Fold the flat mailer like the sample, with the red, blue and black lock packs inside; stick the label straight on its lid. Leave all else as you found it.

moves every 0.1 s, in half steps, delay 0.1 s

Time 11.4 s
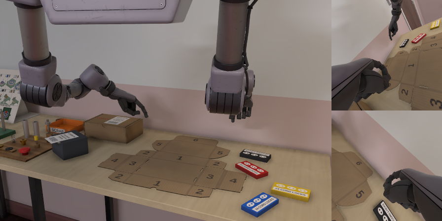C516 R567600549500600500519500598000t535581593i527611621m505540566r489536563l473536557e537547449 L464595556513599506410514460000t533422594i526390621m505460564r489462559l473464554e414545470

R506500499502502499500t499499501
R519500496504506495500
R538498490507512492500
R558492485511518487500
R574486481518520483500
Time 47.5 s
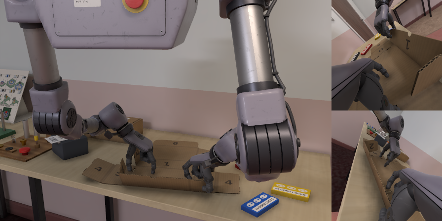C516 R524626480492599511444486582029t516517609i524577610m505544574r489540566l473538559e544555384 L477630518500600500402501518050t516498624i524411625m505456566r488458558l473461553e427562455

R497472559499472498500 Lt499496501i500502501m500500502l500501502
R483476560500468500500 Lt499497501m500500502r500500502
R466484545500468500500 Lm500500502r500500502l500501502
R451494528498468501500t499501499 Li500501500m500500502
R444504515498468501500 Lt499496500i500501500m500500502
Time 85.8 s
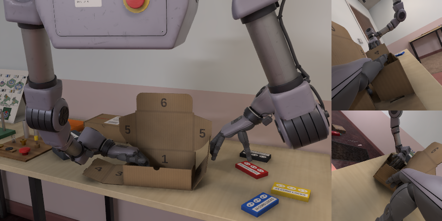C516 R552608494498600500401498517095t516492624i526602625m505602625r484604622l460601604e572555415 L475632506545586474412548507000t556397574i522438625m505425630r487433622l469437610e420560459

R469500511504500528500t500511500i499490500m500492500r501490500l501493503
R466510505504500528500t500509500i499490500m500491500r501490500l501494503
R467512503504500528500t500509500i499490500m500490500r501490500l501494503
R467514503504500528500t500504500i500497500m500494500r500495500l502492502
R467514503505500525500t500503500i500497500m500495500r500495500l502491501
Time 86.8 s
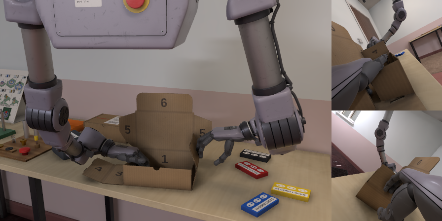C516 R534612499454588508413453515039t516524623i523575625m505581625r486583622l464584609e561559423 L475632506545586474412548507000t556397574i522438625m505425630r487433622l469437610e420560459

R462514501501500513500
R462512501500500512500t500495500m500502501
R458512503501500511500i500505500
R454512503502500508500
R458510503m500505501
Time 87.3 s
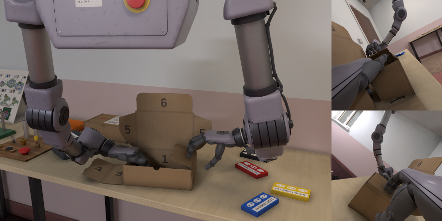C516 R525614500445583510419444514056t515511625i524583625m505581625r486583622l464584609e556560425 L475632506545586474412548507000t556397574i522438625m505425630r487433621l469437610e420560459

R464506502i500499500
R473504501i500499500
R479504500
hold
Rm500500501
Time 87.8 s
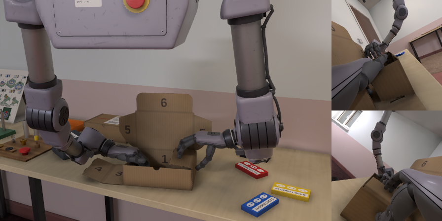C516 R519615501444582510419443514058t515511625i524583625m505585625r486583622l464584609e551561426 L475632506545586474412548507000t556397574i522438625m505425630r487433622l469437610e420560459

Rm500499501
hold
R495504498498500497500t500502500i500497500m500497500r500497500l501497500
R494510497497500486500t500506500i499493500m500499499r501494500l501494500
R492516498496500477500t500509500i499491500r501491500l502492500
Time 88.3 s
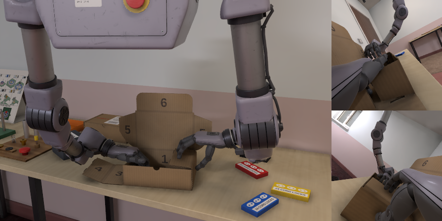C516 R518615501448585509416447514055t515513625i524581625m505584626r486580622l465580609e551561425 L475632506545586474412548507000t556397574i522438625m505425630r487433622l469437610e420560459

R494518497495500471500t500511500i500501500l501495500
R496520498495500471500t500505499i500497500m500498500r500499500l500499500
R494522497496500472500t500502499i500496500
R494522497494500473500t500502499i499492499m500495500r500498500l500499500
R496522498494500473500t500503500l501497500
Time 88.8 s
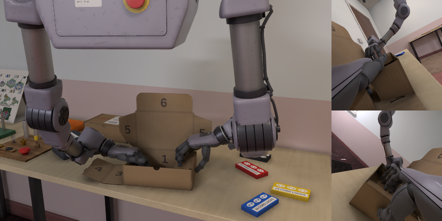C516 R519621501472596505406471516044t515520624i523576625m505581625r487576622l466576609e548562423 L475632506545586474412548507000t556397574i522438625m505425630r487433622l469437610e420560459

R496522498495500475500t500504500m500496500
R496522498497500479500t500504500i500497500m500497500r500499500l501497500
R496522498496500481500t500504500m500497500r500499500
R496520498497500483500i500496500l501497500
R496516498498500488500t500504499m500498500r500499500
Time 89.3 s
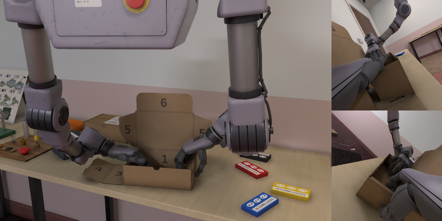C516 R519626501489599502402489517035t515525624i523573625m505576625r487574622l467572609e545562424 L475632506545586474412548507000t556397574i522438625m505425630r487433622l469437610e420560459

R495510496499500494500t500505499i500495500m500497500r500498500l501497500
Rt500506499i500495500
Rt501507499i500494500m500497500r500498500
R496504498t501509498i500494499m500497499r500498500l500498500
Rt501510498i500494499m500496499
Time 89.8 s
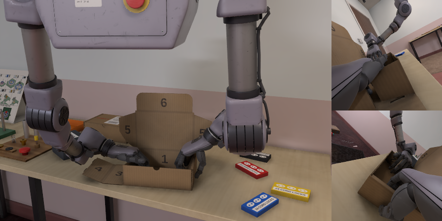C516 R520627501494600501402494517028t515527624i522568625m505572625r487571622l467568609e544562424 L475632506545586474412548507000t556397574i522438625m505425630r487433622l469437610e420560459

Rt501511498i500494499r500498499l500498500
Rm500498500r500498499l500498500
Rt501506498i500497499r500499500
R494502497500500500500t501514496i499493498m500498500r500499500
R496502498499500498500t501515496i499492498
R498502497499500498500t502517496i499491498m500497500r500498500l500499500
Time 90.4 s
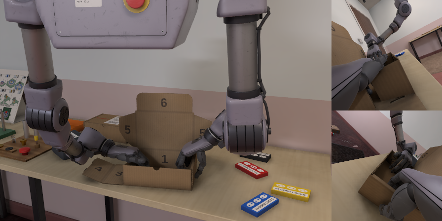C516 R520627501495600501402495517023t515530623i522567625m505568624r487568621l468566609e544562424 L475632506545586474412548507000t556397574i522438625m505425630r487433622l469437610e420560459

R498502497t502517495i499489497m500496499l500498500
R501504497t502518494i499487496m500495498r500498500
R502504496t502519493i499486496m500494498l500498500
R504504495t502520493i499485496r500497499
R504504495
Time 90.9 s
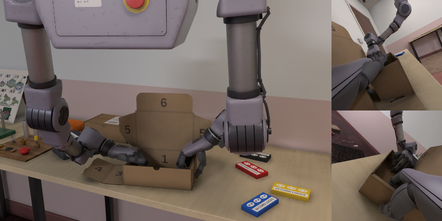C516 R521627501495600501402495517021t515532623i522567625m505568625r487568621l468564610e544562424 L475632506545586474412548507000t556397574i522438625m505425631r487433622l469437610e420560459

R507504496t503521493i499484496m500493498l500497499
R507504496t503522492i499483495m500492498
R507504496
Rt503523491i499481494m500491497r500497499l500499500
hold
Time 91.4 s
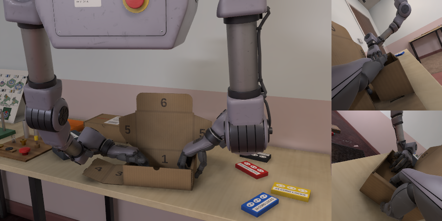C516 R521627501495600501402495517015t515535623i522565625m505566624r488566621l469563609e545562424 L475632506545586474412548507000t556397574i522438625m505425631r487433622l469437610e420560460

Rt503523490i499482494m500492497r500497500l499498500
Rt504524490i499482494m500492498r500499500l500499500
hold
Rt504524489i499484494r500498500l500499500
Rt504525488i499483493m500494498
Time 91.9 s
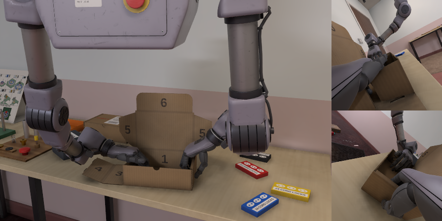C516 R522628501495600501402495517004t515540622i522559624m505560623r488564620l469562609e545562424 L475632506545586474412548507000t556397574i522438625m505425630r487433621l469437610e420560460

Rt505526487i499482493l500499500
Rt505527486i498481493m500493498r500498500l500499500
Rt505525488i499484494m500496499r500501500
Rt512487501i500500499m500500499r500501500
Rt513468502m500500499
